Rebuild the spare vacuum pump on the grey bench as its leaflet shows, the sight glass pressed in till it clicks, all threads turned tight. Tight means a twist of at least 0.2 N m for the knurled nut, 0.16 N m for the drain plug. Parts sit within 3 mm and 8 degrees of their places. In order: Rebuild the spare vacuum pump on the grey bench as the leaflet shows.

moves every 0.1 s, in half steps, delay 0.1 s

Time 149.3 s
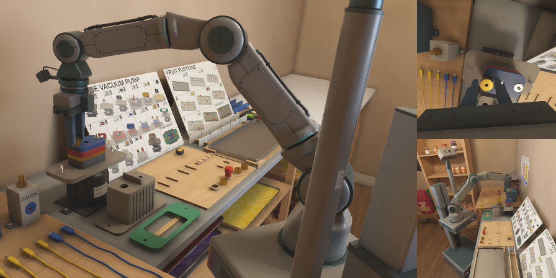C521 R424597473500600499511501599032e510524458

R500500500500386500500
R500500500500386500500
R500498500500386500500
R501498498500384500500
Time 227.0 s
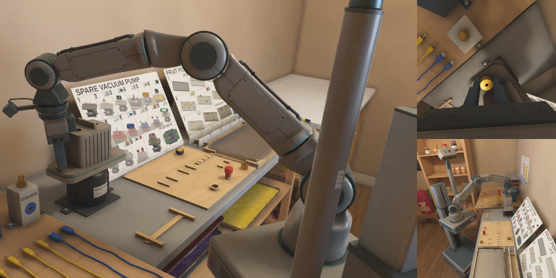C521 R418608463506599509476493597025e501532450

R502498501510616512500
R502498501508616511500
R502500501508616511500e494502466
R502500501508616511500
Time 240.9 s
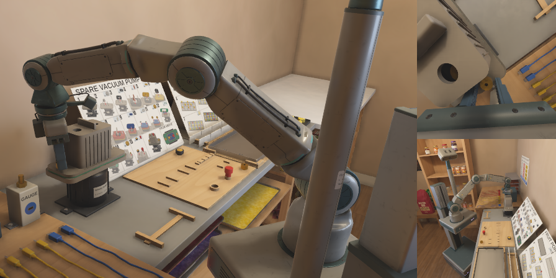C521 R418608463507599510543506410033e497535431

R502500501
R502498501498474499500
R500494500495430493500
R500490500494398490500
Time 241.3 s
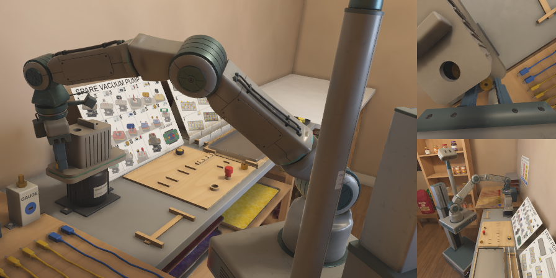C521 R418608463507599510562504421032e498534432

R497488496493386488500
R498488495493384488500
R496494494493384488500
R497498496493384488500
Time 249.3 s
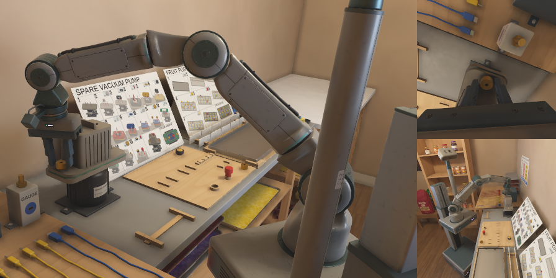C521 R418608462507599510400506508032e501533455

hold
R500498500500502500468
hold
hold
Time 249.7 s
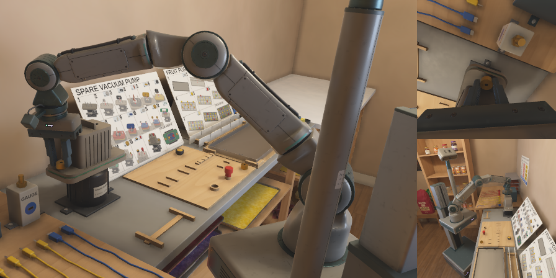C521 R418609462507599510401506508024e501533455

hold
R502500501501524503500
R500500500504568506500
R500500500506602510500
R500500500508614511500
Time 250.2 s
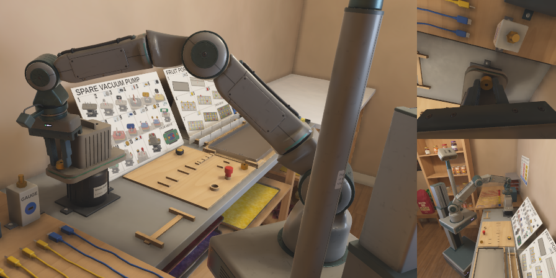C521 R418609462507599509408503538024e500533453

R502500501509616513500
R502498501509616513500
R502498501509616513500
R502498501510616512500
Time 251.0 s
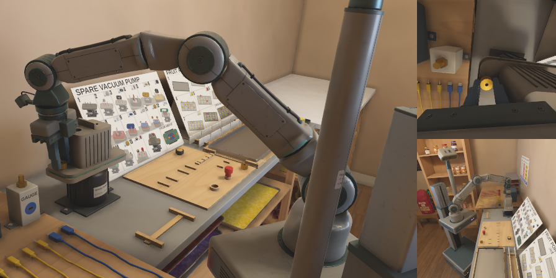C521 R418609463506599509547489587025e500532443

R502500501510616512500
R502500501508616511500
R502500501508616511500
R503500499508616511500
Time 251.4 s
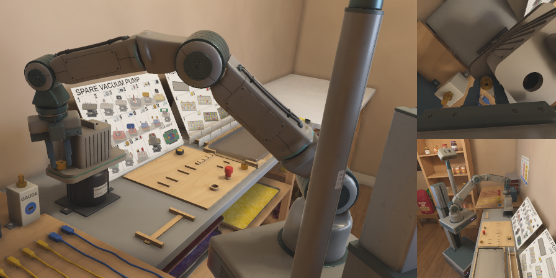C521 R418609463506599510597492523024e499532437

R503500499508616511500
R503500499507614512500
R502500501507614512500
R502500501507616512500
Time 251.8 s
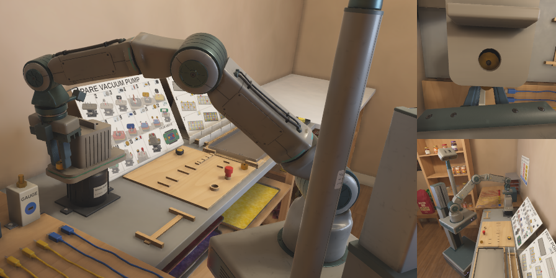C521 R418609463507599510583500444024e498534433

R502500501506592510500
R502500501506548505500
hold
R502500501502500501500
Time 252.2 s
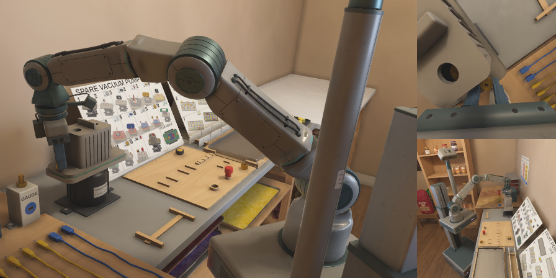C521 R418609463507599510543506410024e497535430

hold
hold
R502500501502498501510
R502500501502498501508
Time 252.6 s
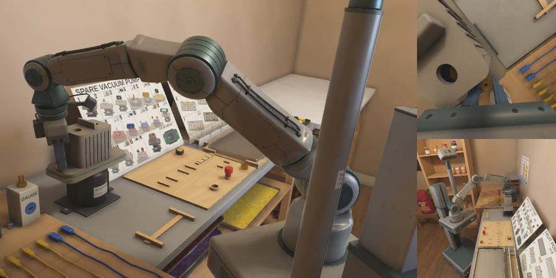C521 R418609463507599510543506410024e497535430

hold
hold
R500496500499476497500
R501492498497432492500
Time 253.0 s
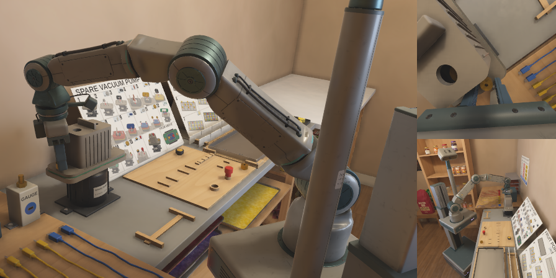C521 R418609463507599510544506411032e497534430

R499488497495398488500
R497488496493386488500
R497490496491384487500
R497494496493384488500
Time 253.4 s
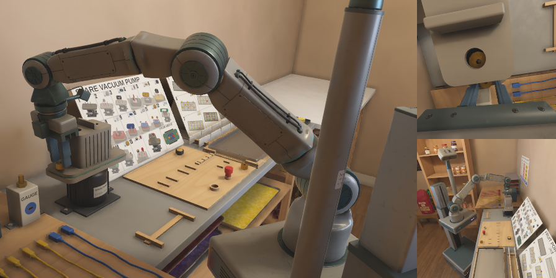C521 R418607462507599511592498461032e498533435

R497498496492384489500
R499500497492384489500e503496517
R500498500493384488500
R500498500493384488500
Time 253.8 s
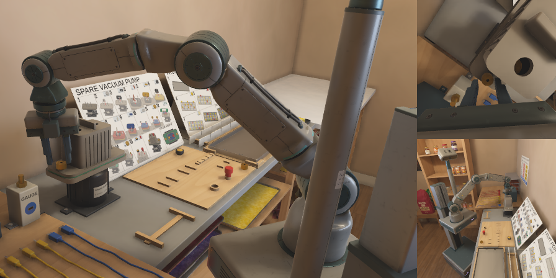C521 R418606462506599510590490543032e499532439

R500498500493384488500
R501500503493386488500
R500500500493386488500
R500500500493384488500
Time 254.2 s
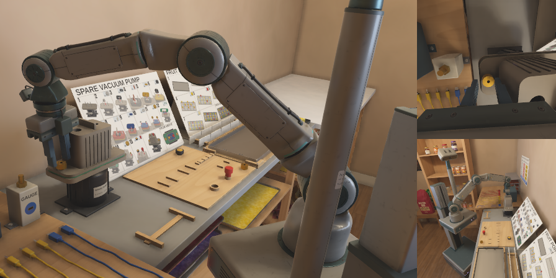C521 R418606461506599510528489595032e500532444

R502500501493384488500
R504500502493384488500
R503504504493384488500
R504508504493384488500
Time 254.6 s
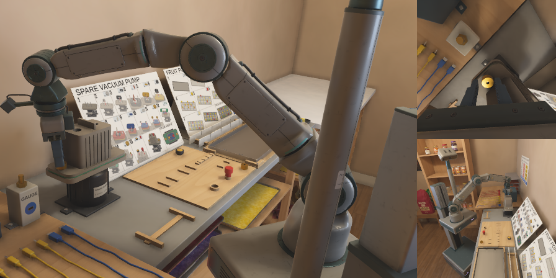C521 R418606462507599510456494590032e500532448

R504512504493386488500
R503510504493386488500
R500508500494410490500
R500504500497452496500
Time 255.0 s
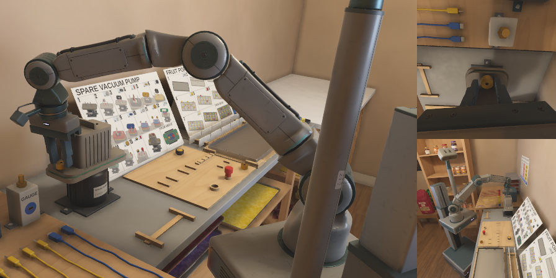C521 R419608462507599510404504529032e501533454

hold
hold
hold
hold
R500500500500500500468
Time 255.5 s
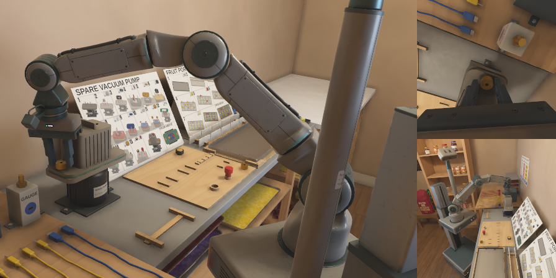C521 R418609462507599510400506508032e501533455

hold
hold
hold
R503500499500508500500
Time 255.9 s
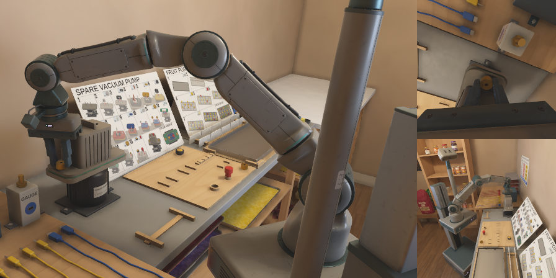C521 R418609462507599510400506508024e501533455

R502500501503548504500
R500500500505590509500
R500500500507614512500
R502500501507620512500
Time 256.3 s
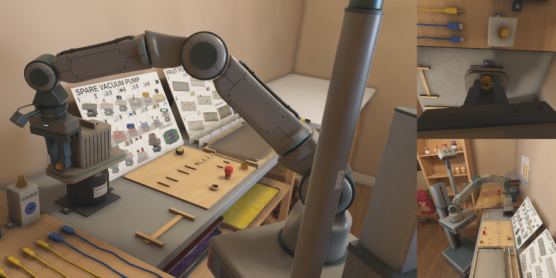C521 R418609462507599509412502548024e501533453

R502500501509620513500
R502500501509618513500
R502498501509618513500
R502498501510618512500
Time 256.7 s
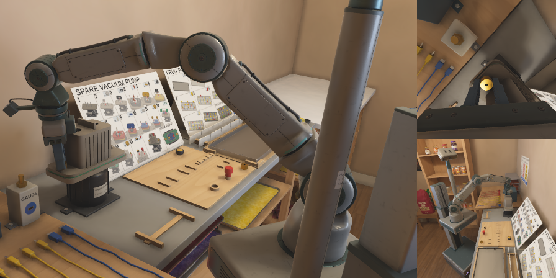C521 R418609463506599509479493598024e500532449

R502498501510618512500
R502500501510620512500e495500464
R502500501510620512500
R502500501510618512500
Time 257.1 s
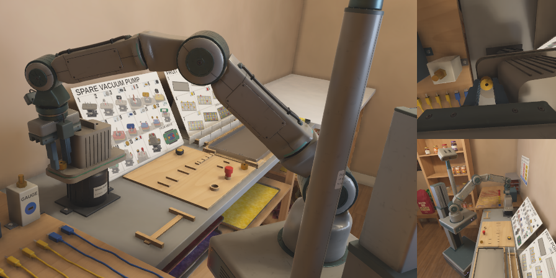C521 R418609463506599509561489579025e500532443

R502500501508618511500
R502500501508618511500
R503500499508618511500
R503500499509620513500
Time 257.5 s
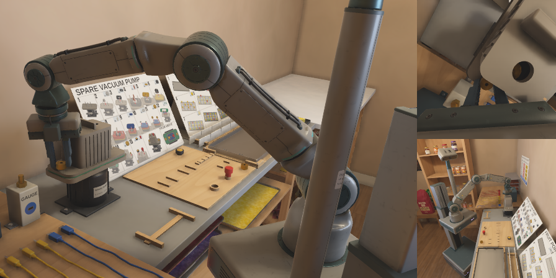C521 R418609463506599510600493506024e499532437

R502500501507620512500
R502500501507620512500
R502500501507620512500
R501500498507612512500
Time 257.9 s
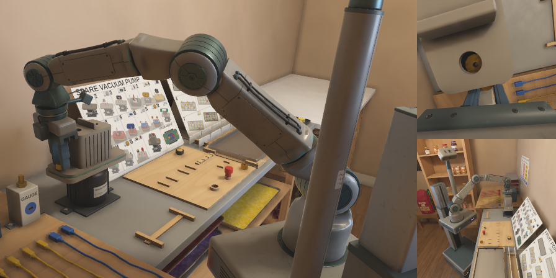C521 R418609463507599510562504422025e497534431

R500500500505574507500
hold
R500500500
hold
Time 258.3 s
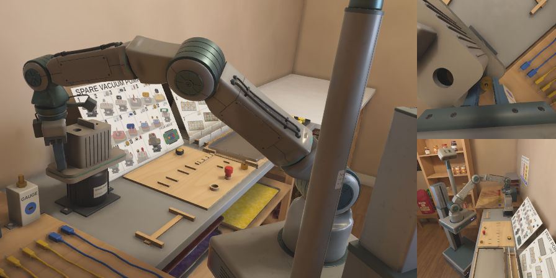C521 R418609463507599510534507406024e497535430

R500500500502500501510
R500500500502500501509
hold
hold
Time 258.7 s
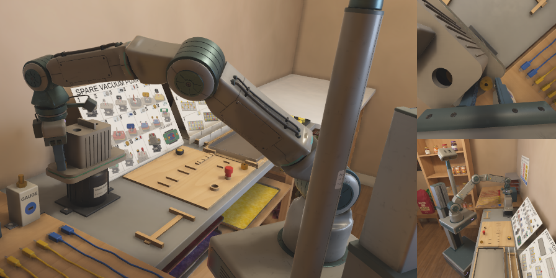C521 R418609463507599510534507406033e497535429

R502496501
R502478501
R500456500
R500436500
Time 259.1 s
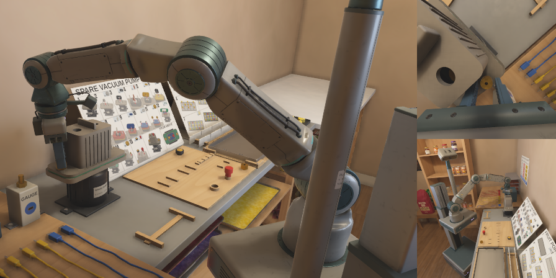C521 R418606463507599511534508406033e497535429

R500424500
R502418501
R502416501
R505418503
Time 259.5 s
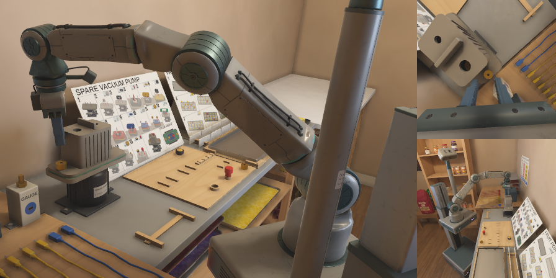C521 R418590463507599511534508406033e499532431

R515426510500496500500
R543454530498488499500
R574484550498480499500e560438496
R591508560498476499500
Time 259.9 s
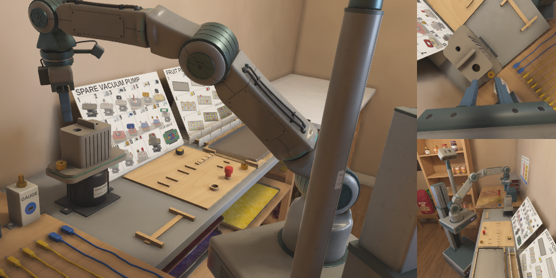C521 R426578468506599510541507409033e506525433

R595518560498476499500
R592526561496476498500
R592528563496476498500
R591530560498476499500
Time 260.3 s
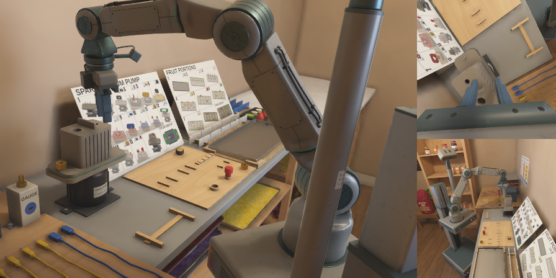C521 R446583481505599509556505418033e520513436

R591532559499476497500
R591534560498478499500
R589536560498478499500
R589536560498476499500
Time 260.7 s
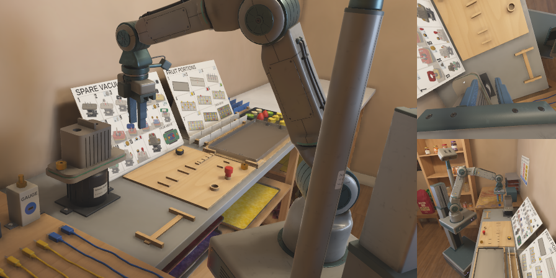C521 R464590494504600508569503428033e532507440

R589536560498476499500
R589538560496476498500
R589540560496478498500
R589540560498478499500
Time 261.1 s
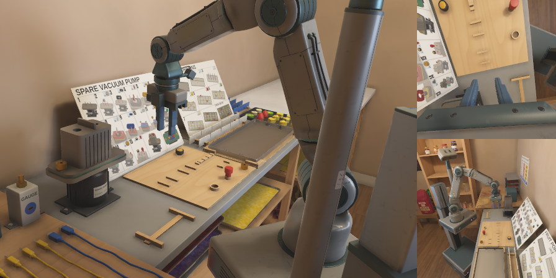C521 R483598506503600507581502441033e539504446

R590540558498478499500
R590540558498476499500
R587542559497476501500
R587542559496478500500
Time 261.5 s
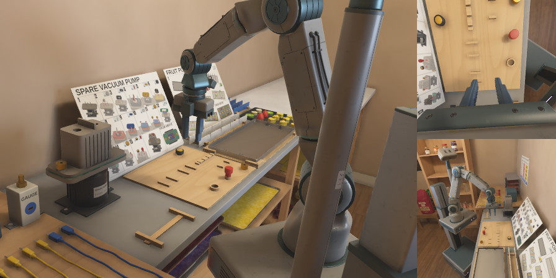C521 R501607519502600505590501456033e542504452

R588544557496478498500
R588544557498478499500e495512542
R588546557497476501500
R585546558497476501500
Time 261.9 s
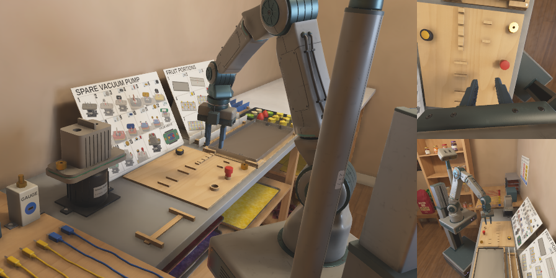C521 R519616530501600503596500471033e542506461

R583548557497478501500
R581548553498480499500
R576548549498480499500
R562544542497484501500
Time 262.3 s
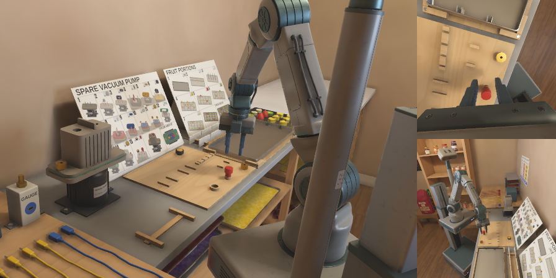C521 R534625541500600501599500484033e542509471

R548538533497488501500
R534530521500492500500
R521524512500494500500
R508514506
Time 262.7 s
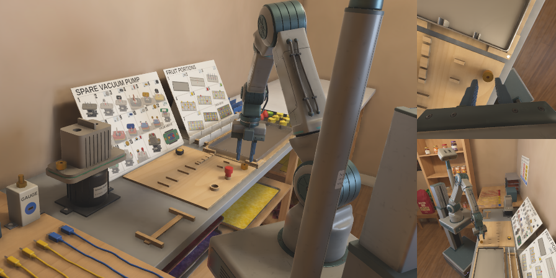C521 R543633547500600499600500492033e544515482

R503506504
hold
hold
R500510500
R500518500
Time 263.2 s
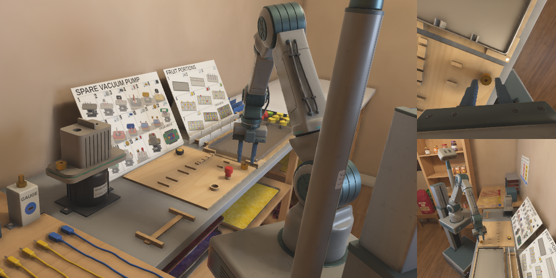C521 R544634547500600500600500493033e544515483

R500522500
R500516500
hold
R500502500
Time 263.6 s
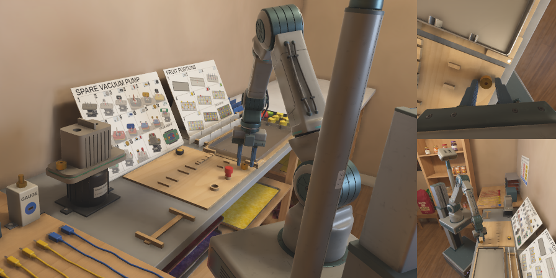C521 R544638547500600499600500492033e543517485

hold
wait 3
R498502499
hold
hold
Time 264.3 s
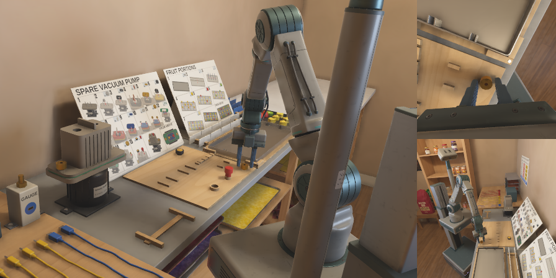C521 R544638547500600499600500492033e543517485

hold
R500498500500500500467
hold
hold
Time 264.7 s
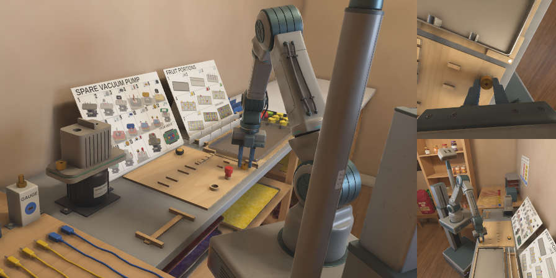C521 R544638547500600499600500492024e543517485

hold
R496492498500496500500
R489476495500490500500
R470462488500478500500
R448456479500462500500
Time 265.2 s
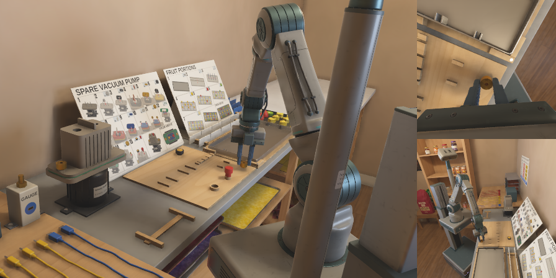C521 R542635547500600499600500497024e544516484

R428454469500448500500
R416454463500438500500
R411456458500434500500
R409460459500432500500
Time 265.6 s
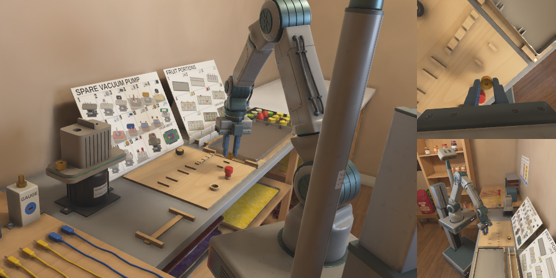C521 R527626540500600500593500536024e544511475

R407462458500432500500
R405464457500430500500
R405464457500430500500
R407466458500430500500e483498480
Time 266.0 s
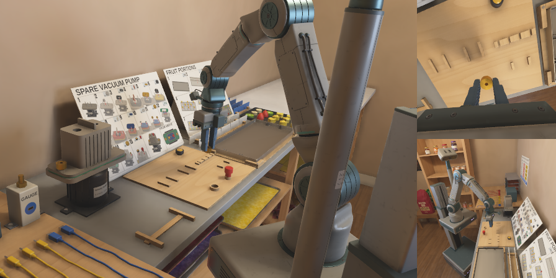C521 R507618531500600500565500576024e543508469

R407466458500430500500e479500483
R405468457500430500500
R405470457500430500500
R403470457499430502500
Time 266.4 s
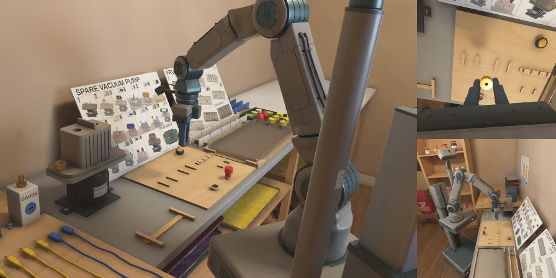C521 R485610521500600500513500599024e538509465

R403472457499428502500
R403472457500428500500
R405474457500428500500
R403476457500430500500
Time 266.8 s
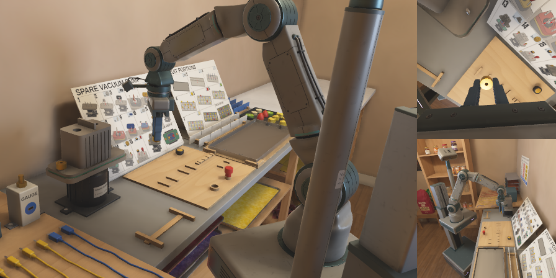C521 R465604512501600499461501592024e532512466

R407480458500432500500
R410484460499434502500
R421492465499442502500
R434498472500450500500
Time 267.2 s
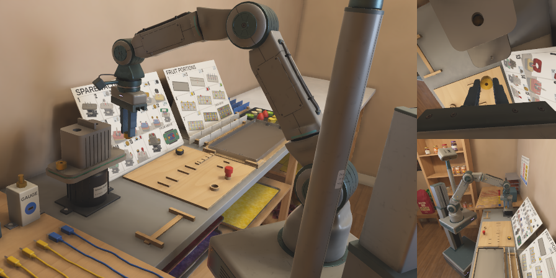C521 R447601503500600499424501565024e523518468

R453508479500464500500
R474518489499480502500
R491518496
hold
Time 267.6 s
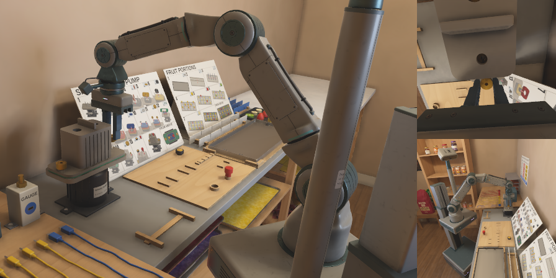C521 R440604500500600499414501550024e519521469

hold
R503500499
hold
hold
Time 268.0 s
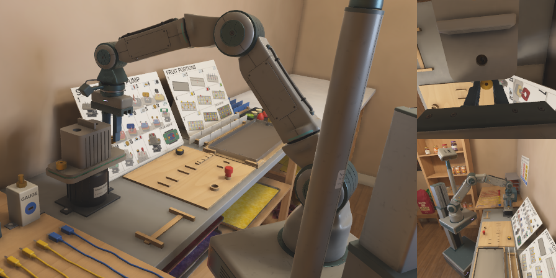C521 R440604500500600499414501551024e519521469

R500504500
R499508502
R500512500
R500512500
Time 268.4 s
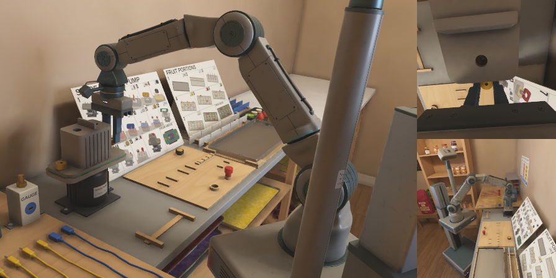C521 R440606500500600499414501551024e518522469

R500512500
R500510500
hold
hold
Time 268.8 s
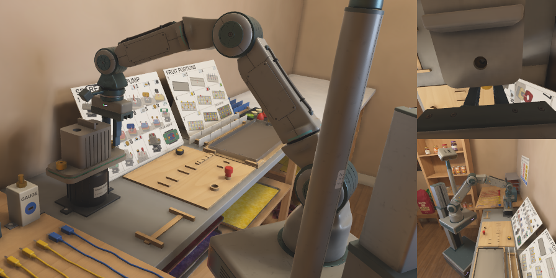C521 R440608500500600499414501551024e518522470

R500502500500548500500
R500502500500596500500
R500502500500618500500e485498468
R500502500500620500500
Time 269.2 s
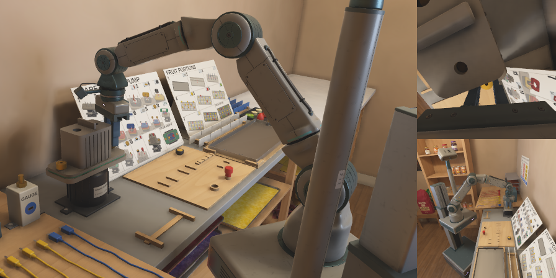C521 R440608500500600499452501588024e517522466

R500502500500620500500
R500502500500620500500
R500502500500620500500
R500500500498620499500
